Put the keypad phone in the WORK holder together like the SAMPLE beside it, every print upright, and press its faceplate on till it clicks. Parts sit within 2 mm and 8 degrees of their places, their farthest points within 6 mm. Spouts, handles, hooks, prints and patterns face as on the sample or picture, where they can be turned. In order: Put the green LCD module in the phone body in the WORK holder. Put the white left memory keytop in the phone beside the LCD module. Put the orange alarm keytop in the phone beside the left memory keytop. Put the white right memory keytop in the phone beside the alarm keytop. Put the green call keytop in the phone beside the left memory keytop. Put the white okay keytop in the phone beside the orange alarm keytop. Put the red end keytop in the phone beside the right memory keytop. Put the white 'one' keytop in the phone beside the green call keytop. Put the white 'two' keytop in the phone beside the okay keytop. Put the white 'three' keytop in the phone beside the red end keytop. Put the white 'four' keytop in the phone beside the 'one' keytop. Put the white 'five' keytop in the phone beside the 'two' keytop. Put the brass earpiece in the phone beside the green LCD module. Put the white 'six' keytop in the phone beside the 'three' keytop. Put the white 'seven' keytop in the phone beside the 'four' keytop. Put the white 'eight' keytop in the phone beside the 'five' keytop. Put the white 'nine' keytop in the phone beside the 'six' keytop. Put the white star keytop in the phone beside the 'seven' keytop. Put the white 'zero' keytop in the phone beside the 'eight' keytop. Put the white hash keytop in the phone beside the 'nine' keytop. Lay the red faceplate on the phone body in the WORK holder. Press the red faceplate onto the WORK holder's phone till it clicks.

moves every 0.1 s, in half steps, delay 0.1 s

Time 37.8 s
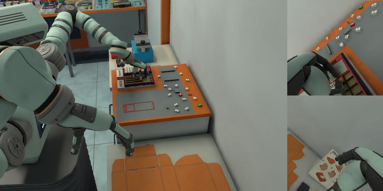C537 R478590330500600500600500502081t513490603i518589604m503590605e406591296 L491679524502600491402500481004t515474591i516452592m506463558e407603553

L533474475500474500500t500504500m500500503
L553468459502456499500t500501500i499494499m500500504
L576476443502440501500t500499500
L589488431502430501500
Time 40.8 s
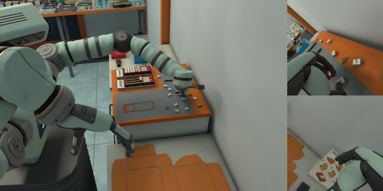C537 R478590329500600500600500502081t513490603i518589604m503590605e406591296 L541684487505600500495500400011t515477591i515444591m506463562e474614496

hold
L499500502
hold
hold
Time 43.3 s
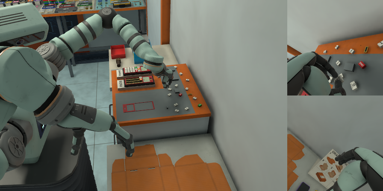C537 R478590330500600500600500502081t513490603i518589604m503590605e406591296 L521674501506600496443501418002t515473591i515453592m506463558e457599525

L409498561498574501500
L408504559498572501500
L415508554498564501500
L431514545498554501500
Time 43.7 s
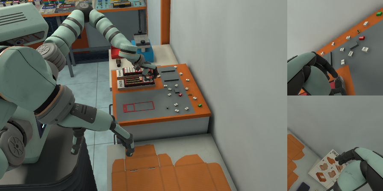C537 R478590330500600500600500502081t513490603i518589604m503590605e406591296 L501674513504600493409501459002t515473591i515453592m506463558e427600547

L452516531498538501500
L474512517498520501500
L490506509498508501500
hold
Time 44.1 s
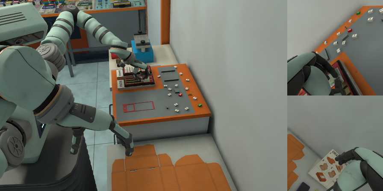C537 R478590330500600500600500502081t513490603i518589604m503590605e406591296 L492678519502600491402501482002t515473591i515453592m506463558e410603552

L496498501
hold
hold
hold
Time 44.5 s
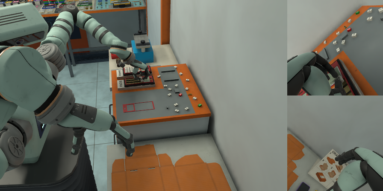C537 R478590330500600500600500502081t513490603i518589604m503590605e406591296 L492678519502600491402500483002t515473591i515453592m506463558e409603553

hold
L499498496
hold
L498496499
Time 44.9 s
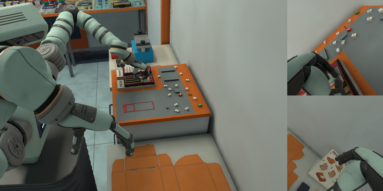C537 R478590330500600500600500502081t513490603i518589604m503590605e406591296 L492678519502600491402500483002t515473591i515453592m506463558e409603553

hold
hold
L496498501500506500500
L494500502500510500500
L496502501500508500500
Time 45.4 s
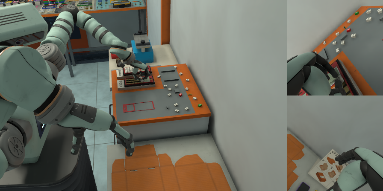C537 R478590330500600500600500502081t513490603i518589604m503590605e406591296 L492678519502600491401500484002t515473591i515453592m506463558e409603553

L498502501
L498504499
L498504499
L498504501
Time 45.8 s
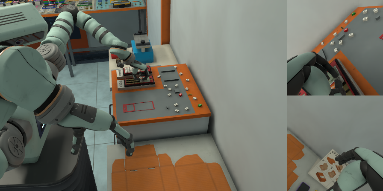C537 R478590330500600500600500502081t513490603i518589604m503590605e406591296 L491679519501600491401500488002t515473591i515453592m506463558e409603553

L498502501
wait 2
Lt500498499
Lt500499500i500501500
L498496501t500501500i500499500
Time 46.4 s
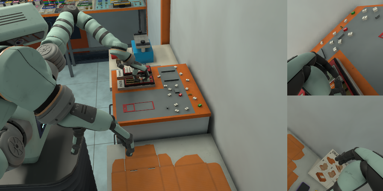C537 R478590330500600500600500502081t513490603i518589604m503590605e406591296 L491680519501600491401500488002t515473591i515453592m506463558e409603553

L498494499t500502500i500498500
L503488495t500503500i500497500
L512482491500496500500t500506500i499492500m500500502
L535474476502490499500i499491500m500500503
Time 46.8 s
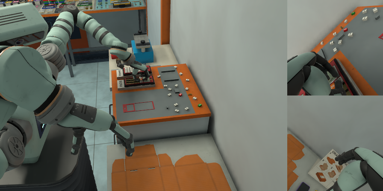C537 R478590330500600500600500502081t513490603i518589604m503590605e406591296 L492679518501600490401500488005t515474590i515451592m506463558e410603553

L560468461502484499500t499503500m500500503
L583476445502478499500m500500503
L599488435502474499500e630482443
L605494429502472499500
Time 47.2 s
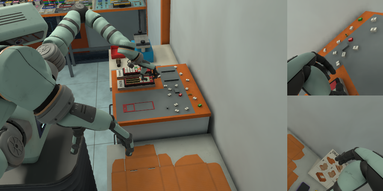C537 R478590330500600500600500502081t513490603i518589604m503590605e406591296 L504674511502600492403500476013t514479590i514443592m506464561e425601548

L605494429502472499500
L605494429502470499500
L605498429504470499500
L604506431503472497500
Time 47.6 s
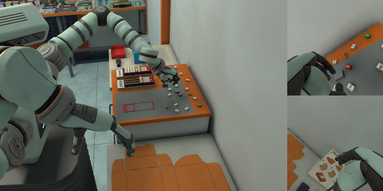C537 R478590330500600500600500502081t513490603i518589604m503590605e406591296 L528674495502600493410499456013t514479591i514442592m506464562e452599531

L602516434501472498500
L588524442501476498500
L569530455501482498500
L544522472501488498500
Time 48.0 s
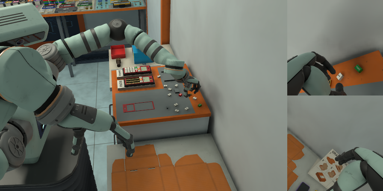C537 R478591329500600500600500502081t513490603i518589604m503590605e406591296 L550677480502600495421499438013t514479591i514442592m506464562e470608506

L520510489
L504502501499498498500
hold
L499498502
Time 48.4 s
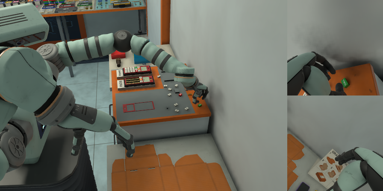C537 R478590329500600500600500502081t513490603i518589604m503590605e406591296 L557681476503600496425500434013t514479591i514442592m506464562e474614496

hold
L498500501
L496504501
L496510501
